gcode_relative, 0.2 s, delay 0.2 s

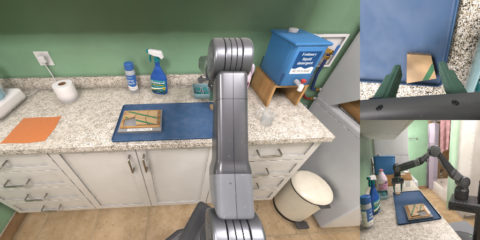R 634 300 926, 0 0 -100, 70 71 0, 58. Camera -97 47 1467, 62 41 -67, 55 -84 0

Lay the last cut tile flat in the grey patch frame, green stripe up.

G4 P0
